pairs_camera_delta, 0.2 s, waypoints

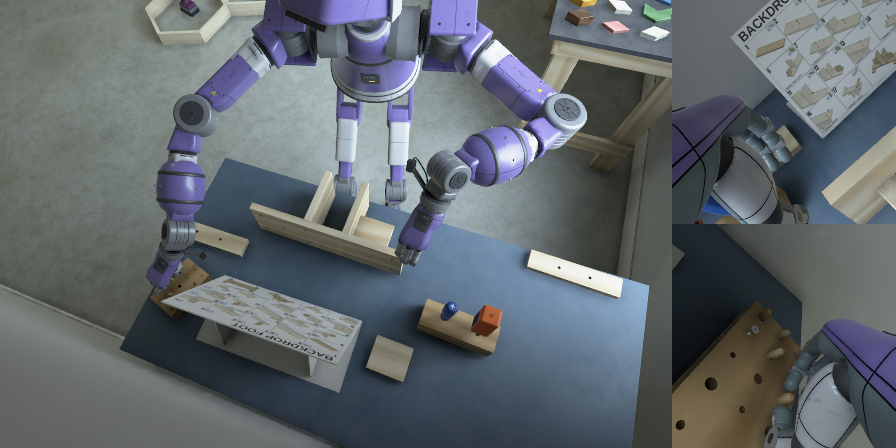R -470 158 1246, -13 26 96, -60 75 -29, 7, tips 18 31 106, 18 63 107, 6 43 74, -10 41 66. L 176 49 1032, 8 41 91, 53 -79 31, 44, tips 15 -17 124, 21 -76 125, 4 -76 126, -13 -77 122. Base. Camera 1194, -8 -41 -91

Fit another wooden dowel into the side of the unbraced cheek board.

R: position x=+0 y=+0 z=+0 grip=-7 thumb thumb_x=+0 thumb_y=+5 thumb_z=+0 index index_x=+0 index_y=-4 index_z=+0 middle middle_x=+0 middle_y=+1 middle_z=+0 ring ring_x=+0 ring_y=+0 ring_z=+0 | L: grip=-1 thumb thumb_x=+0 thumb_y=+0 thumb_z=+0 index index_x=+0 index_y=+0 index_z=-1 middle middle_x=+0 middle_y=+0 middle_z=+0 ring ring_x=+0 ring_y=+1 ring_z=+0 | base forward=+0 left=+0 turn_left=+0.0
